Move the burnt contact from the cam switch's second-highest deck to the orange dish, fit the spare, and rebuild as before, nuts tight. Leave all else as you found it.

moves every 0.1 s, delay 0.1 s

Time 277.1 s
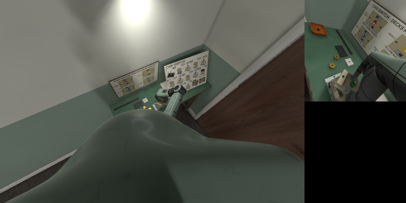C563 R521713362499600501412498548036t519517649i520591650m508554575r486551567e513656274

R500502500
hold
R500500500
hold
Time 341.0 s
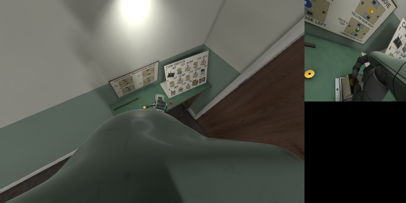C563 R514721357500600502509498600004t514540629i531572631m508554584r487550574e497661241

Rt509507496i496494496
Rt508507497i497493497
hold
Rt503499500i499502500
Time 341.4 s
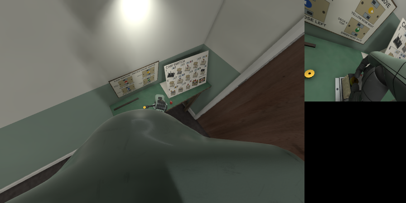C563 R514721357500600503510497600007t521537628i525574631m508554584r487550574e497661241

Rt501498499i500505499
Rt500497500i501505500
Rt495498500i505502500
Rt490501500i510498500
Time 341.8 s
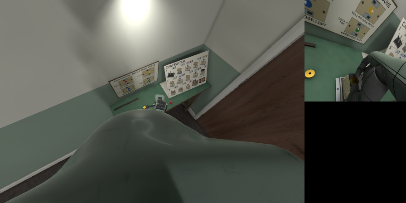C563 R514721356500600502510498600012t522535628i525578631m508554584r487550574e497661240

Rt487504500i512495500
Rt490505500i508494500
Rt497506500i502494499
Rt504508499i497492498
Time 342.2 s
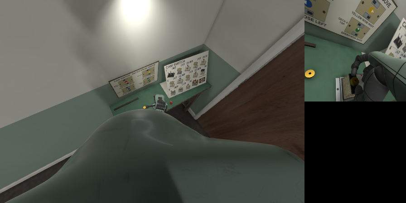C563 R514721356500600502509498600006t508539628i538573631m508554584r487550574e497661241

Rt507509498i495491497
Rt506506499i495494498
Rt507505498
Rt508505497
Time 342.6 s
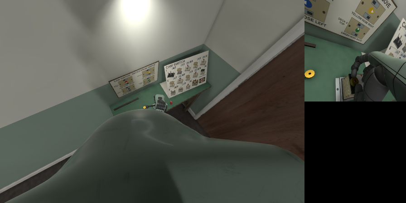C563 R514721357500600502510498600001t510542629i535570631m508554584r487550574e497661241

Rt508505497i495494496
Rt509505496i495495496
Rt509506496i494495496
Rt509507496i495494496
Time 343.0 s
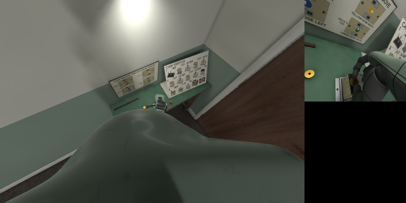C563 R514721357500600502510498600005t515539629i531572631m508554584r487550574e497661241

Rt509507497i496494497
hold
Rt504499499i498501499
Rt502498499i499504500
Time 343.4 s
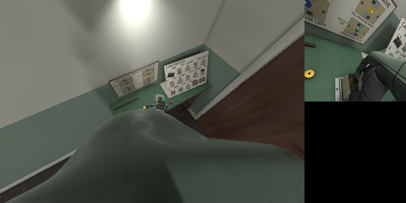C563 R514721357500600502510498600008t521537629i525574631m508554584r487550574e497661241

Rt501498499i500505500
R499501500t497498500i503503500
Rt492500500i508500500
Rt487502500i511496500
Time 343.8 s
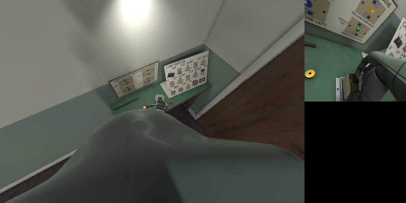C563 R514721356500600502510498600012t520535628i526579631m508554584r487550574e497661241

Rt488504500i510494500
Rt494505500i505494499
Rt502508499i499493498
Rt506510498i495491497
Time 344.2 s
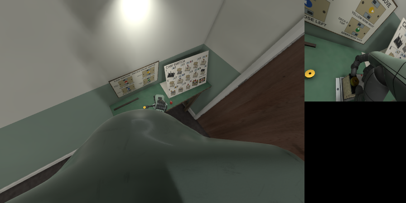C563 R514721356500600502509498600005t508539628i537572630m508554584r487550574e497661241

Rt508507499i495492498
hold
Ri495494497
Rt508505497i495495496
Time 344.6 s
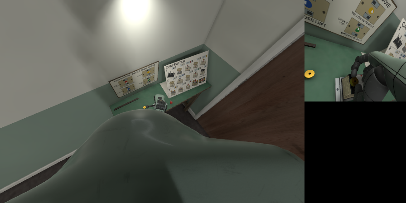C563 R514721357500600503510497600001t511542629i535570631m508554584r487550574e497661241

Rt509505496i494495496
Rt510506496i494495496
Rt510506496i495494496
Rt509507496i496493496
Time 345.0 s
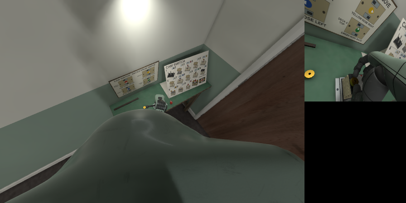C563 R514721357500600502510498600006t516538629i529573631m508554584r487550574e497661241

Rt508508496i497493497
Rt503500499i497500499
Rt501499499i498502500
Rt501498499i500505500
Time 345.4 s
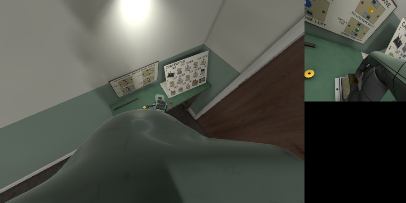C563 R514721356500600502510498600008t522537629i524575630m508554584r487550574e497661241

Rt499498500i502504500
Rt494499500i507501500
Rt488501500i510497500
Rt487504500i511495500
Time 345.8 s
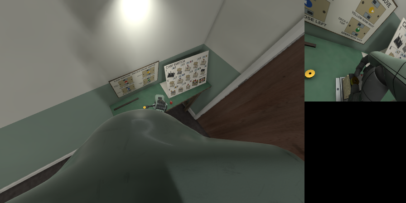C563 R514721356500600502510498600012t518535628i529578631m508554584r487550574e497661240

Rt491505500i507494500
Rt499506500i502493499
Rt504509499i496491498
Rt507509498i494491497
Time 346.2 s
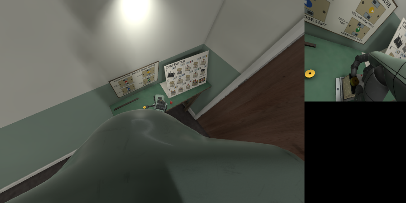C563 R514721356500600502510498600002t509541628i537570630m508554584r487550574e497661241

Rt507506498i495494497
hold
Rt508505497i495494496
Rt509506497i495494496
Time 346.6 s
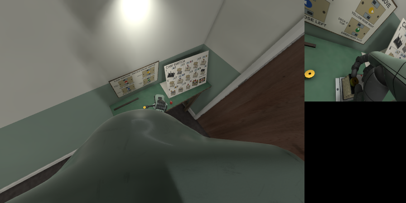C563 R514721357500600502509498600002t511541629i535571631m508554584r487550574e497661241

Rt509506497i494494496
Rt509507496i494494495
Rt509507496i495493496
Ri496493496
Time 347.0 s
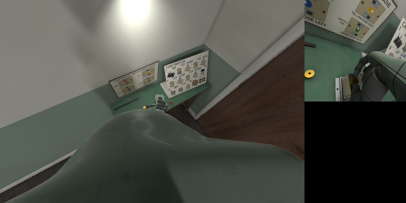C563 R514721356500600502510498600006t518538629i528574631m508554584r487550574e497661241

Rt506508496
Rt502498499i499501499
Rt501497499i500504499
Ri501505500
